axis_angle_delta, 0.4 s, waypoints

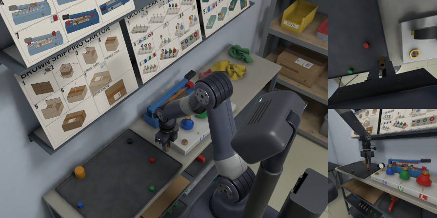R 428 -58 937, 0 1 -100, 6 -100 -1, 19. Base. Camera -157 665 2114, 45 -54 -71, -77 -64 0

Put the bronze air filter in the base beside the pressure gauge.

position: -1.6 -8.5 1.2; rotation: -0.15 0.02 -0.99 3.8; gripper: 1.0
base: 0.0 0.0 0.0
